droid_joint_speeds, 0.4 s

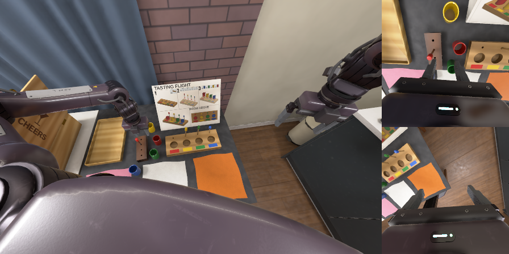R joints -29 135 37 115 -71 34 146, 437 -264 406, 0 0 -100, 0 -100 0, 110. L joints 92 73 -116 109 -67 -7 -35, 396 359 158, 0 0 -100, 36 -93 0, 45. Torso joints 857. Base. Camera 124 19 755, 53 14 -84, 25 -97 0

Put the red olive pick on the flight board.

[-0.01, 0.00, 0.00, -0.01, 0.00, 0.00, 0.00, 0.00, -0.09, 0.24, -0.04, -0.09, 0.13, -0.02, -0.33, 0.59, 0.000, 0.000, 0.000, 0.000]
